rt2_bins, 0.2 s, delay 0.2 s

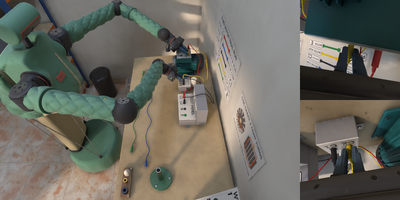R 880 113 870, 72 6 -69, -8 100 0, 11. L 927 247 984, 75 -52 -40, 57 82 0, 12. Base. Camera 830 -833 1842, -13 61 -78, 99 5 -13

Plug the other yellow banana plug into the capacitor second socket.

0 128 128 127 128 128 128 254 128 128 127 128 128 128 254 128 128 128
